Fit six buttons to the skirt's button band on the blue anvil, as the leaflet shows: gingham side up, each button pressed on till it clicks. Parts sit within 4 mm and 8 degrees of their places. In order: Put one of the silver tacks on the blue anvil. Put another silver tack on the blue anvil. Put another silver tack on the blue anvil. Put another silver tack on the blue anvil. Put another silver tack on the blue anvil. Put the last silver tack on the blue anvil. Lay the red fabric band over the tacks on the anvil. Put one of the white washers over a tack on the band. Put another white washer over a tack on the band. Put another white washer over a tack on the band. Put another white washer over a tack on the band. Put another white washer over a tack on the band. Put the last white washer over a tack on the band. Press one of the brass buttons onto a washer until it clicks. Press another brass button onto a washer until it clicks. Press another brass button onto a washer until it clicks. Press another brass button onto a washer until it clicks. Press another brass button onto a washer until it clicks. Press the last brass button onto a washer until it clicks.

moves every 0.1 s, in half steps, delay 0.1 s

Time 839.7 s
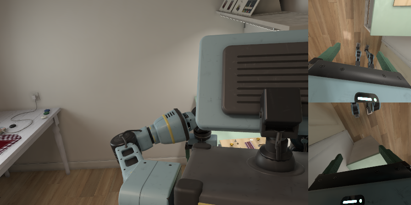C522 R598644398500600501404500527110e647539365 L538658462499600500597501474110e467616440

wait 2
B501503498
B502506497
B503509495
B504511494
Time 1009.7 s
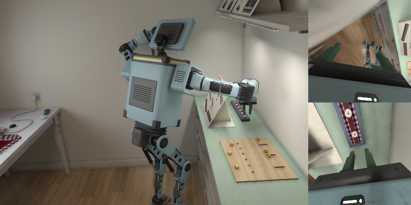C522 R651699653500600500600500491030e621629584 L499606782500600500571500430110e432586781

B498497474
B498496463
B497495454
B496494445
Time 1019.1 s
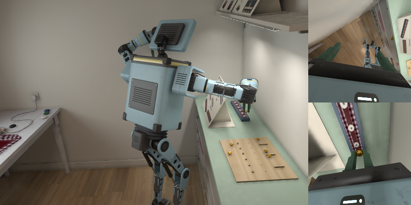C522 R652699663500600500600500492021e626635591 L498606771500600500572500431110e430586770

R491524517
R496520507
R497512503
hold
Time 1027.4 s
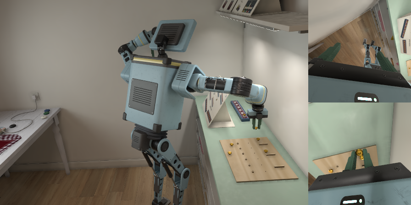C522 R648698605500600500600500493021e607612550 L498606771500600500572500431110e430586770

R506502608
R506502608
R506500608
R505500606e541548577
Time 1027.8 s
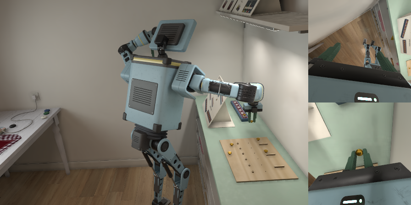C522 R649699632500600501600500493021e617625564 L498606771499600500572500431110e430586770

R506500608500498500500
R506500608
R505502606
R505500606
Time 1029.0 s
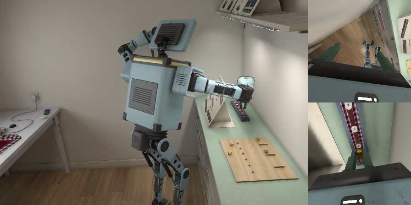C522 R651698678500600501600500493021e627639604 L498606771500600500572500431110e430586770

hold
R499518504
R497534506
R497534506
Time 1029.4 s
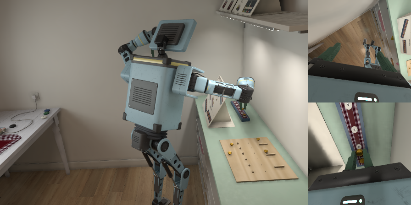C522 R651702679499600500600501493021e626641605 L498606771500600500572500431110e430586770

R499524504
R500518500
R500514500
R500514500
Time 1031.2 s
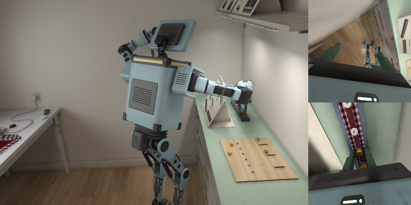C522 R651707679500600500600500493031e626642606 L498606771500600500572500431110e430586770

R497466497
R489462483
R475470463500502500500
R464484443500504500500
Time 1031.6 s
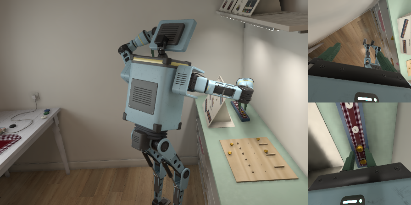C522 R649700677501600500600499493031e626639600 L498606771500600500572500431110e430586770

R456496428499506501500
R458500430500506503500
R463500441501504501500
R471500456500504500500
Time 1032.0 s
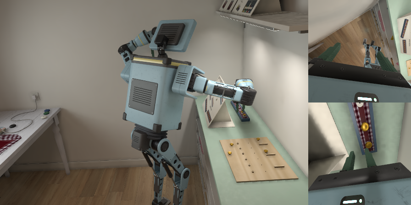C522 R640698661501600501599500489031e624636584 L498606771500600500572500431110e430586770

R479502470
R490502484
hold
hold
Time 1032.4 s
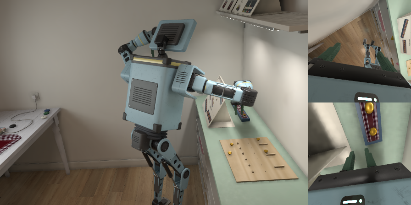C522 R637699657501600501599499488031e623635580 L498606771500600500572500431110e430586770

R500500500
B500500499
B500500493
B499500483
B499500470
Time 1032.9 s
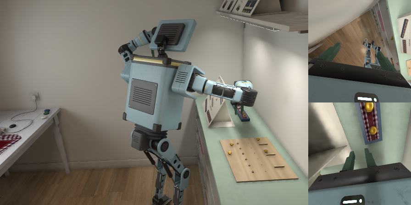C522 R637699654501600500599500486031e622635577 L500606771500600500571500430110e433586771

B499499458
B498499448
B498499439
B498499432
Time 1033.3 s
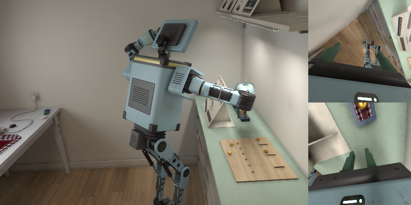C522 R637699634501600500596500473031e610635558 L517606768499600500561500421110e453586778

B498500428
B497500425
B497499424
B498499426
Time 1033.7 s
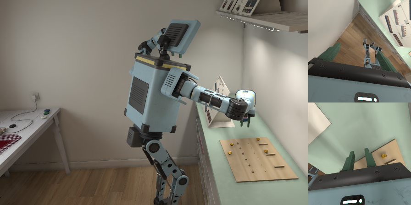C522 R630699602501600500588499452031e586635533 L544606759499600500542500409110e484586783

B498499430
B498499436
B498499444
B498500454
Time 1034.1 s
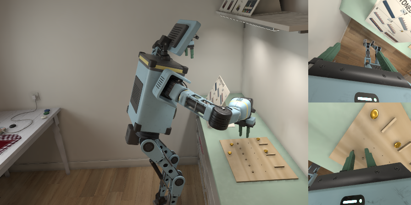C522 R618699573501600500576500435031e562635516 L566606745499600500522500403110e511586781

B499500464
B499500476
B500500488
hold
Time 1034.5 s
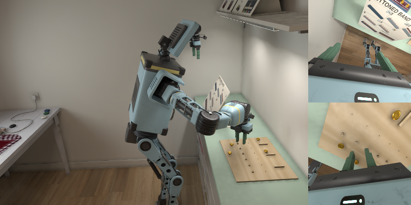C522 R610699561501600500569500428031e552635510 L576606737500600500512501401110e522586779

hold
hold
hold
R487504494
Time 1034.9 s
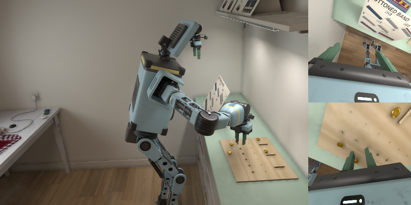C522 R611699561501600500569500428031e552635511 L576606737500600500513500401110e522586779

R471508488500502500500
R456512483500504500500
R448514480500504500500
R444516477500504502500
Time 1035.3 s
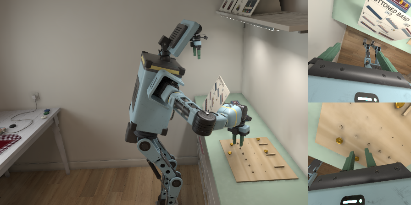C522 R603701558501600500568499427031e545632506 L576606737500600500513500401110e522586779

R448516478502504502500
R460512483502504500500
R473508489500504500500
R485504494
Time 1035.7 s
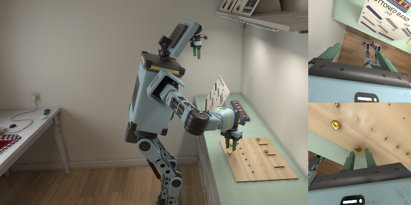C522 R593704553500600500565500424031e538628503 L575606737500600500513500401110e522586779

hold
hold
hold
R507516507
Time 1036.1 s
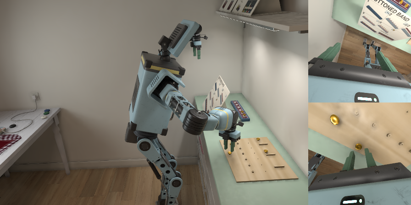C522 R592704553500600500565500424031e538628502 L576606737500600500513500401110e522586779

R513530512
R509534509
R502528502
R500516500
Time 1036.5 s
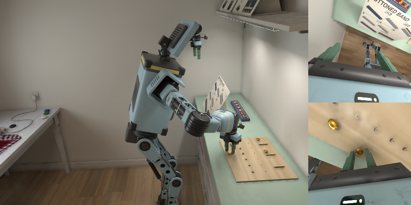C522 R594711555500600500565500424031e540632504 L576606737500600500513500401110e522586779

R500504500
hold
R500500500500500500469
hold
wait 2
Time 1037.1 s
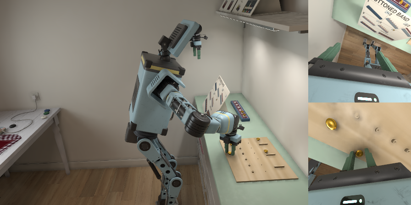C522 R594711555500600500565500424031e540632504 L576606737500600500513500401110e522586779

hold
hold
hold
hold
R500482500
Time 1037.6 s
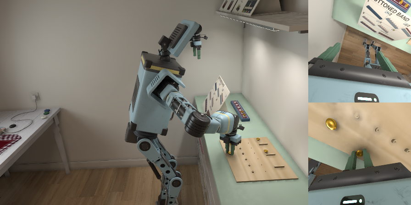C522 R594711555500600500565500424021e540632504 L576606737500600500513500401110e522586779

R502464500
R510450497
R521446492
R548460486500504500500
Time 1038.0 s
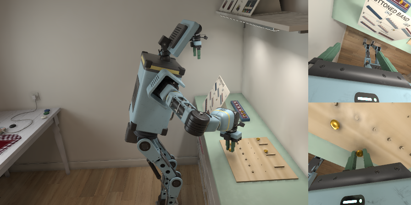C522 R595703554500600500565500424021e540629503 L575606737500600500513500401110e522586779

R573480477500506500500
R586492472500506500500
R584498472500506500500
R576500475500506500500e541512525
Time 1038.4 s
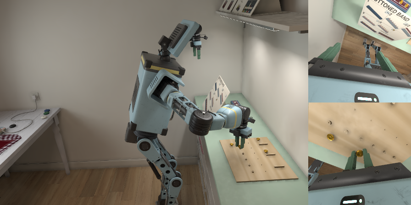C522 R611698549500600501562501422021e548633508 L576606737500600500513500401110e522586779

R565500478500504498500
R551500482498504498500
R534502488
R519500494
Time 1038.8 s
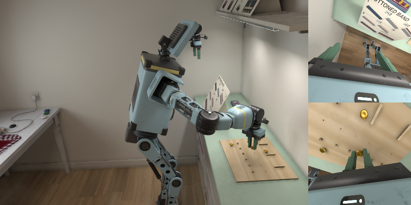C522 R624698545500600501559501419021e555635512 L576606737500600500513500401110e522586779

hold
hold
hold
B500500501
B500500506
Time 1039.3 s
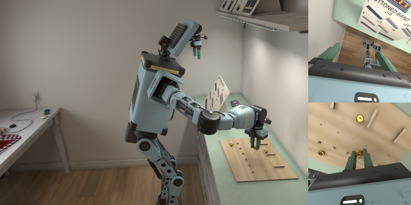C522 R625698545500600500559500420021e555635513 L575606737500600500513500401110e522586779

B501501515
B502502526
B502503536
B502504546
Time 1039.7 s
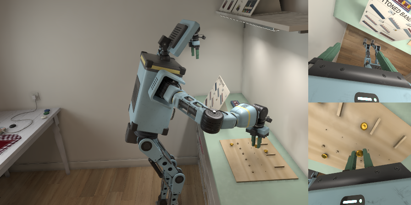C522 R631698553500600500564500423021e565635518 L570606743500600500518500402110e512586782

B502505555
B503505561
B503505568
B503505572
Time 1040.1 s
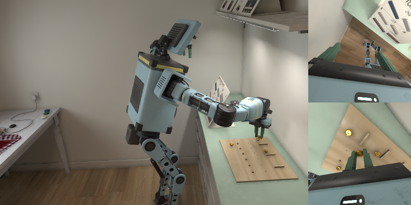C522 R645698581500600500576500435021e587635536 L552606757500600500535500406110e487586785

B503506576
B504506578
B504506579
B504506577
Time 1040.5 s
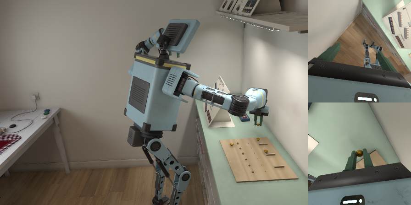C522 R656698621500600500589500455021e610635565 L525606771500600500556500417110e454586783

B503506574
B503506571
B503505564
B503505557
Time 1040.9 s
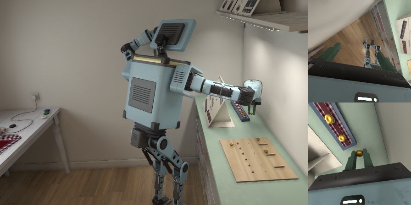C522 R657698661500600500597500476021e625635595 L496606778500600500573500432110e425586774

B502504550
B502503541
B501502531
B501502520
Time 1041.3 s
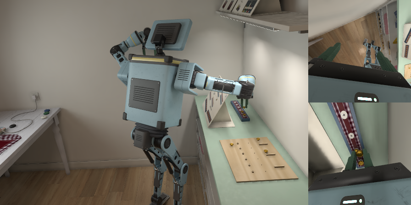C522 R654698686500600500600500490021e631635614 L477606779500600500582500443110e409586766

B501501510
hold
hold
hold
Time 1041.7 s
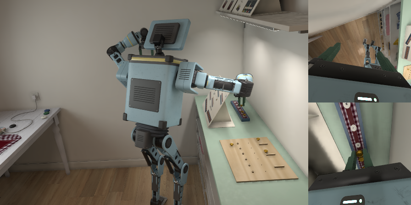C522 R653698691500600500600500493021e631635617 L474606779500600500584500445110e407586765

hold
hold
hold
hold
R497512509
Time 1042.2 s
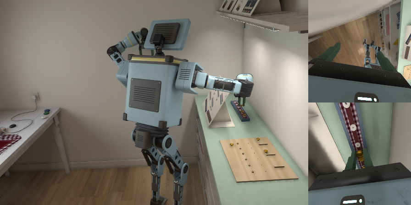C522 R653698691500600500600500493021e631635617 L474606779500600500584500445110e407586765

R495524518
R496528515
R497522507
hold
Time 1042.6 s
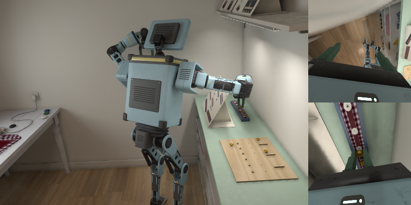C522 R652704694500600500600500493021e631638620 L474606779499600500584500445110e407586765

R500502500
hold
hold
R501506502
R501512502
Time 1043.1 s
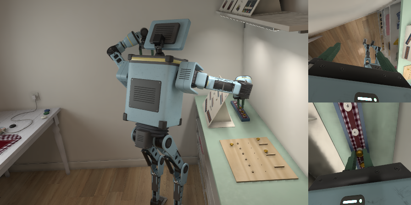C522 R652704694500600500600500493021e631638620 L474606779500600500584500445110e407586765

R500516500
R500514500502500499500
R500512500
R500514500
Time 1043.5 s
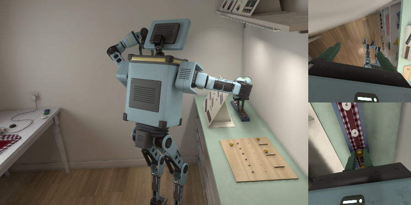C522 R652707694500600501600500493021e630639620 L474606778500600500584500445110e407586765

hold
R500514500
hold
hold
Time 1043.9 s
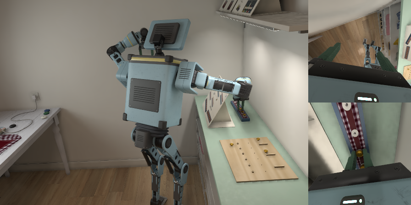C522 R652707694500600501600500493021e630639620 L473606778500600500584500445110e407586765

R502506499
R502500499498500501510
R500498500
hold
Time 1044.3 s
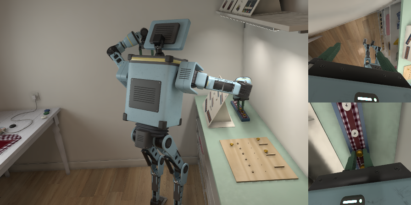C522 R652707694500600500600500493030e631639620 L474606779499600500584500445110e407586765

hold
hold
R500500500
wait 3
R500484500
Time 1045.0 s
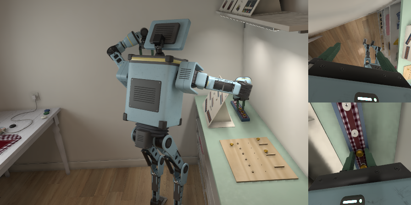C522 R652707694500600500600500493031e630639620 L474606778500600500584500445110e407586765

R500466500500498500500
R505462504500492500500
R511472509500486500500
R512486514500480500500
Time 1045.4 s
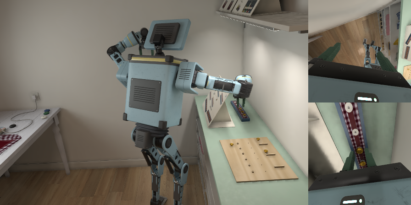C522 R652700695500600501600500497031e631636621 L474606778500600500584500445110e407586765

R512498514500478500500
R511504512500482500500
R508504509500486500500
hold
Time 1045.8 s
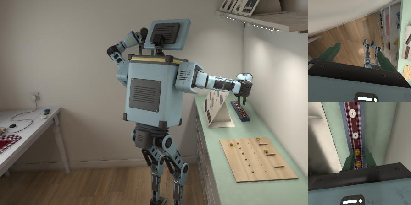C522 R655700697500600501599500511031e631637624 L474606779500600500584500445110e407586765

hold
hold
hold
B500500499
B499498493
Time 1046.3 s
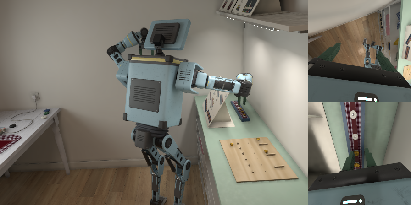C522 R655700697500600501599500513031e631637624 L474606779500600500583500445110e407586765

B496496483
B493493470
B491490458
B489487448
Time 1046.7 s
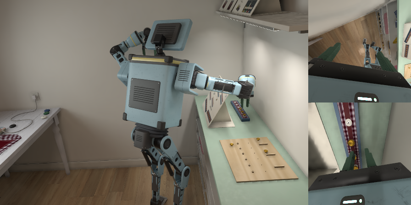C522 R659700680500600500600500504031e629637608 L485606776500600500579500438110e418586768

B486485440
B485484433
B484483428
B483482425
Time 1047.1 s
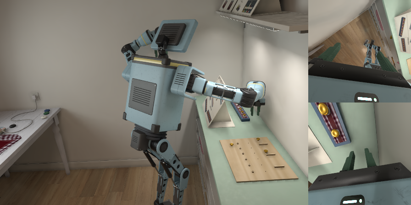C522 R663700630500600501598500482031e620637573 L516606764499600500562500422110e444586771

B483482424
B483483427
B484484430
B486485437
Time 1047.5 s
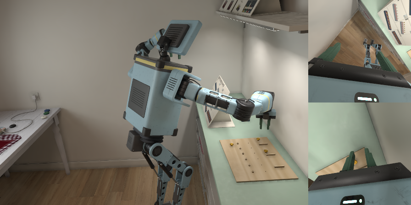C522 R657700588500600501593500463031e600637536 L539606747499600500546501411110e474586768

B488486444
B490489453
B492491464
B495494476
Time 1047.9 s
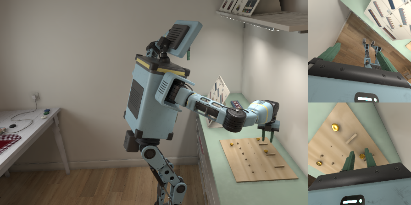C522 R647700557500600501586500449031e583637514 L554606732499600500532501405110e493586763

B498497489
hold
hold
hold
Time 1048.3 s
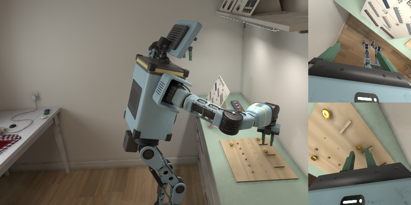C522 R646700554500600500585500448031e581637512 L556606731500600500530500405110e495586762

hold
hold
hold
hold
R496516499
